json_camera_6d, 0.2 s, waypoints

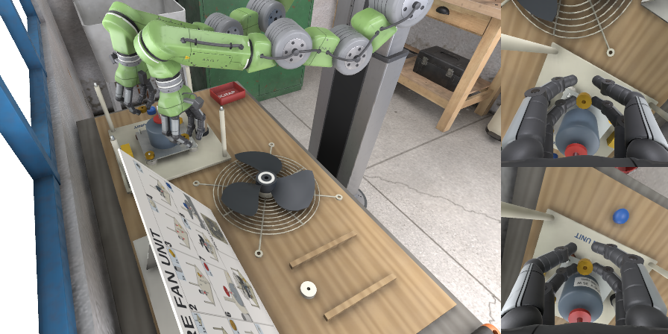R -342 -188 950, -12 66 74, 59 -55 59, 20, tips 18 -18 146, 18 18 147, -18 18 147, -18 -18 146. L -167 -79 838, 14 74 65, -58 60 -56, 21, tips 18 18 147, 18 -18 147, -18 -19 147, -18 18 146. Base. Camera 630, 1 -72 -69
{"right": {"position": [-0.342, -0.188, 0.950], "rotation": [-0.796, -0.510, 0.325, 0.593, -0.553, 0.586], "gripper": 0.020, "thumb": [0.018, -0.018, 0.146], "index": [0.018, 0.018, 0.147], "middle": [-0.018, 0.018, 0.147], "ring": [-0.018, -0.018, 0.146]}, "left": {"position": [-0.167, -0.079, 0.838], "rotation": [0.803, 0.301, -0.514, -0.579, 0.597, -0.555], "gripper": 0.021, "thumb": [0.018, 0.018, 0.147], "index": [0.018, -0.018, 0.147], "middle": [-0.018, -0.019, 0.147], "ring": [-0.018, 0.018, 0.146]}, "base": [0.000, 0.000, 0.000]}

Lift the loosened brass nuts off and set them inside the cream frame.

{"right": {"position": [-0.338, -0.192, 0.980], "rotation": [-0.476, -0.721, 0.504, 0.875, -0.327, 0.357], "gripper": 0.020, "thumb": [0.018, -0.018, 0.146], "index": [0.018, 0.018, 0.146], "middle": [-0.018, 0.011, 0.144], "ring": [-0.018, -0.011, 0.144]}, "left": {"position": [-0.173, -0.049, 0.831], "rotation": [0.481, 0.475, -0.737, -0.867, 0.381, -0.320], "gripper": 0.021, "thumb": [0.018, 0.019, 0.147], "index": [0.018, -0.019, 0.147], "middle": [-0.018, -0.014, 0.145], "ring": [-0.018, 0.013, 0.146]}, "base": [0.000, 0.000, 0.000]}
